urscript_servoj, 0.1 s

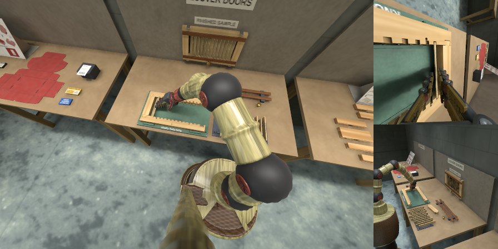R joints -33 13 56 76 83 37 -38, 492 503 57, 0 71 -70, 0 70 71, 13. Torso joints 267. Base. Head 11 66. Camera 36 209 846, 40 7 -91, 19 -98 0
servoj([-0.5821, 0.2318, 0.9728, 1.3231, 1.4423, 0.6450, -0.6598])
rq_move(230)
set_torso([0.267])
set_base([0.000, 0.000, 0.0000])
set_head([0.1872, 1.1501])

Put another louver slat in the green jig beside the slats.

servoj([-0.5359, 0.1655, 0.9388, 1.4179, 1.3314, 0.6447, -0.5972])
